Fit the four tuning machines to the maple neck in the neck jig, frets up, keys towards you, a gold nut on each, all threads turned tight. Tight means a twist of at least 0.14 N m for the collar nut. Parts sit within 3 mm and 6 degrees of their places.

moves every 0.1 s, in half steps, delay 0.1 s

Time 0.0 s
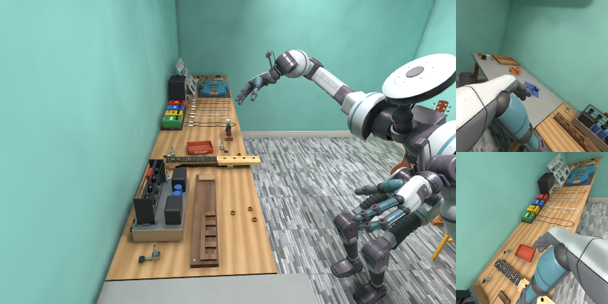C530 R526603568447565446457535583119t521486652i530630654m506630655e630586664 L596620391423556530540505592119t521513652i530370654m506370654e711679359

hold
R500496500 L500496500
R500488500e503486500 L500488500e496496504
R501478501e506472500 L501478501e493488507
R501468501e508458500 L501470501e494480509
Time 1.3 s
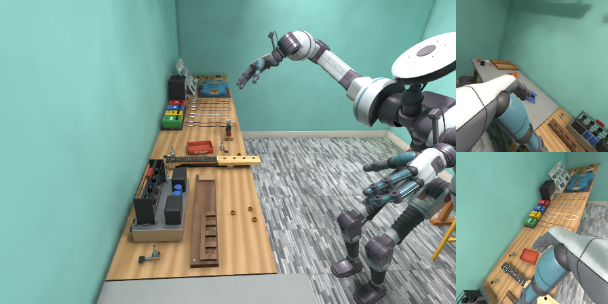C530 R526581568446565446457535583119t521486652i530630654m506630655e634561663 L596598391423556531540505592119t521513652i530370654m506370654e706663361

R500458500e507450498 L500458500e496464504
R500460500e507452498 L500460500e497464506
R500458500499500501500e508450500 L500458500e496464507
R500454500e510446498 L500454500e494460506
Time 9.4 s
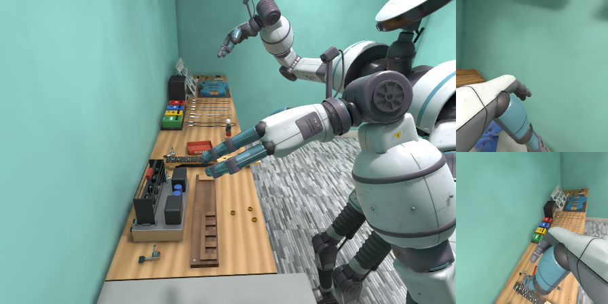C530 R496550560442571461466523591020t522528653i523583654m509554592e593580626 L504560359430556544555505583119t521514652i530370654m506370654e610628323

R536554526508496500500t500505500
R539580532510496498500
R537598536511496497500
R533602538511496500500i500500499
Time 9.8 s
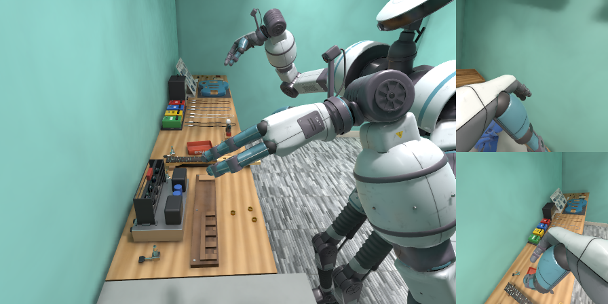C530 R505562566443573463463517591018t522531653i523584655m508554593e597603620 L505559359430556544555505583119t521514652i530370654m506370654e611628323

R526604533511496500500e591608460
R520606531510496498500e598590461
R516608527508496500500e601580459
R512610525508496500500e602574454
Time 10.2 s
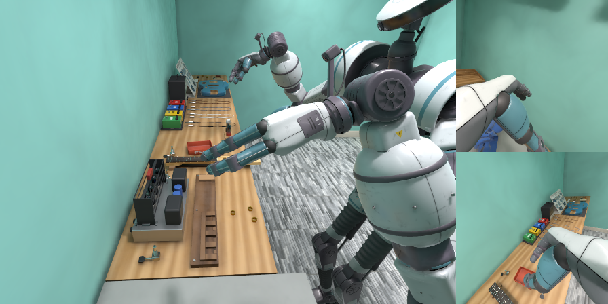C530 R511585574444576467460510591017t522531653i523584654m508554593e615627611 L505559359430556544555505583119t521514652i530370654m506370654e611627323

R508608524508496500500e598562453
R503608523507498501500e597552452
R505612521506498500500e594544452
R503608520506498500500e588536455
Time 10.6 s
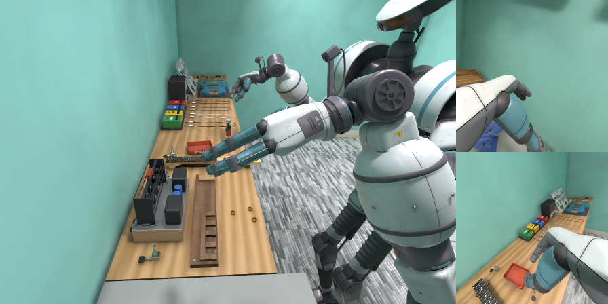C530 R513609579446578470457505590017t522531653i523584654m508554593e636641601 L505559359430556544555505583119t521514652i530370654m506370654e610628323

R502610518504498501500e581530453
R500612514504498501500
R500612511504498501500
R500610508e557522452
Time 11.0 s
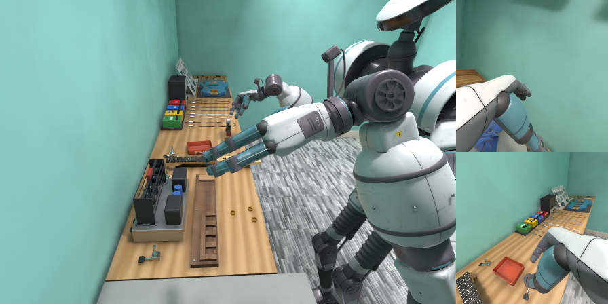C530 R513632583446579471455502589017t522531653i523584654m508554593e654648591 L505559359430556544555505583119t521514652i530370654m506370654e610628323

R502610507501498501500e550516457
R500608506e542518457
R500594503e530518460
R500576500e519514469
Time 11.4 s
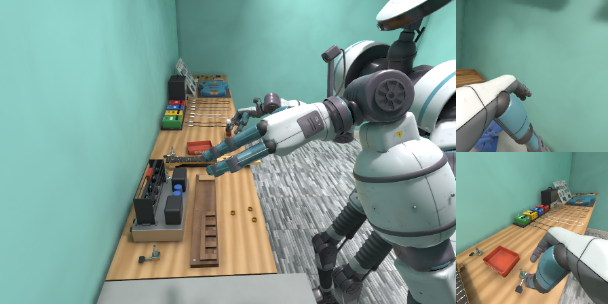C530 R513656585447580472454500589017t522531653i523584654m508554593e665652581 L505559359430556544555505583119t521514652i530370654m506370654e610628323

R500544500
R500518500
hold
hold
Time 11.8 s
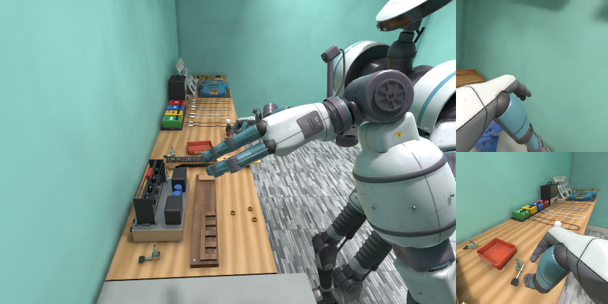C530 R513667585446580472454500589017t522531653i523584654m508554593e668654577 L505559359430556544555505583119t521514652i530370654m506370654e610627323

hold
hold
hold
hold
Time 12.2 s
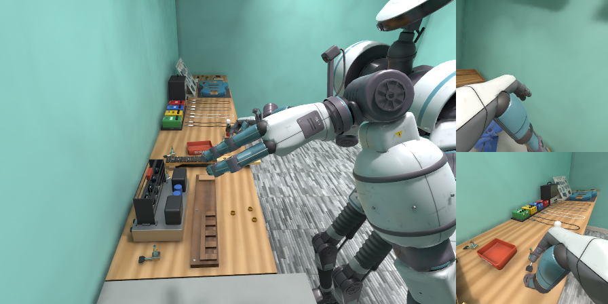C530 R513667585446580472454500589017t522531653i523584654m508554593e668654577 L505559359430556544555505583119t521514652i530370654m506370654e610628323

hold
R500468500500502500500
R500436500501504501500
R501416499500514503500e472504506
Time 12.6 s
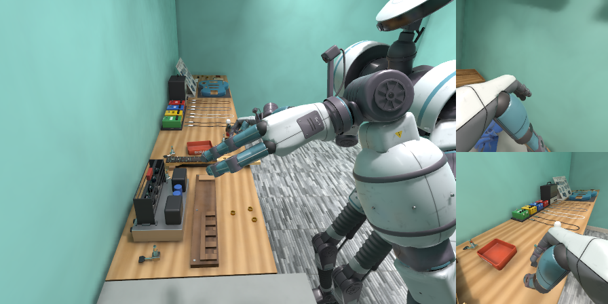C530 R513664585446579472454500589017t521531653i523584654m508554593e667654577 L505559359430556544555505583119t521514652i530370654m506370654e610628323

R506414497497524506500e462516491
R507428496497530509500
R507456496497534509500
R507478496499536510500
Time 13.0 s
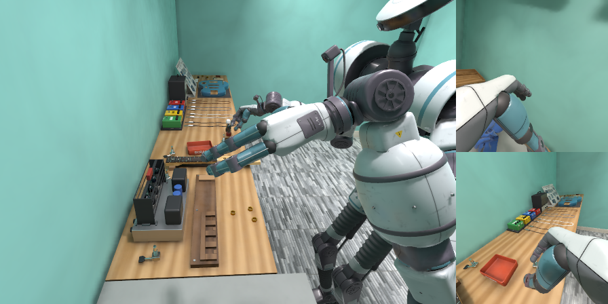C530 R514647585439577480469500595017t521531653i523584654m508554593e660657575 L505559359430556543555505583119t521514652i530370654m506370654e610628323

R507494496499538510500e472540431
R506500494499538510500e472538431
R504502496500538511500e469536428
R507504496500538511500
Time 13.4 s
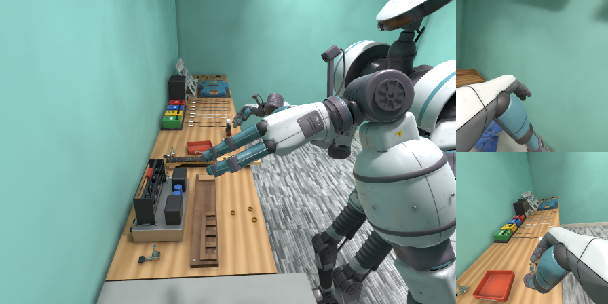C530 R515643585430571497495500600017t521531653i523584654m508554593e654666561 L505559359430556543555505583119t521514652i530370654m506370654e610627323

R506504494502538510500e469528434
R504506493502538510500e473512471
R503514494504536510500e476508482
R504530496504536510500e480510478
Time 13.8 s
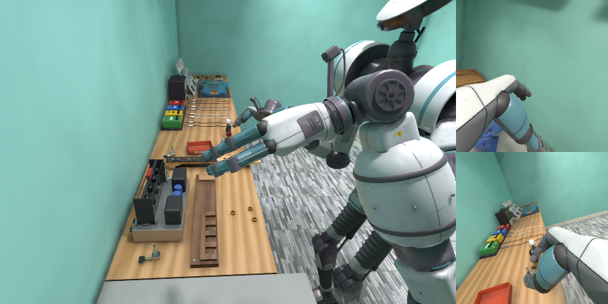C530 R516644584426565517523500597017t521531653i523584654m508554593e648671549 L505559359430556543555505583119t521514652i530370654m506370654e611627323

R504546496503536508500e487506488
R503568494503532508500e498502490
R501588496504526507500e508500494
R503588497503516503500e514496508
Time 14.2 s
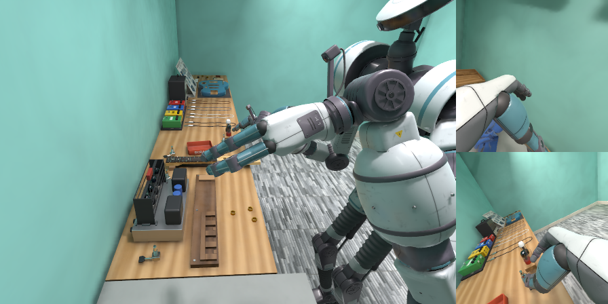C530 R517653584429559538547500588017t522531653i523584654m508554593e646672546 L505559359430556543555505583119t521514652i530370654m506370654e610627323

R501568501501508501500e513494510
R501538501
hold
R500500497
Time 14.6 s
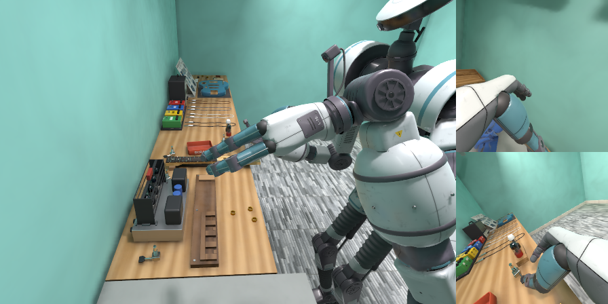C530 R518667585431557545554500584017t521531653i523584654m508554593e649672547 L505559359430556543555505583119t521514652i530370654m506370654e611627323

hold
hold
hold
Re498496520
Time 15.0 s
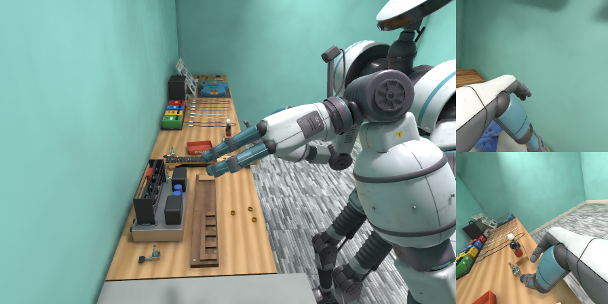C530 R518667584431558544554500584017t521531653i523584654m508554593e649672547 L505559359430556544555505583119t521514652i530370654m506370654e611627323

Re495486551
Re493476571
Re490472577
Re489470575
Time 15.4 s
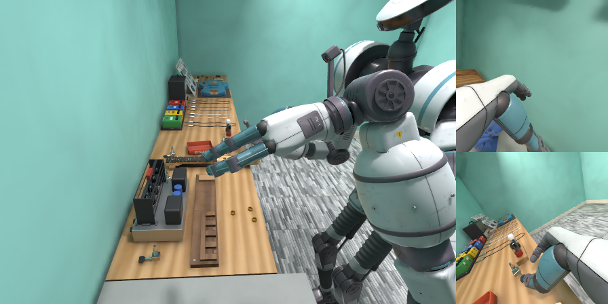C530 R518667584431557544554500584017t521531653i523584654m508554593e648669556 L505559359430556544555505583119t521514652i530370654m506370654e610627323

Re486468572
Re481466571
Re480464570
Re479464565
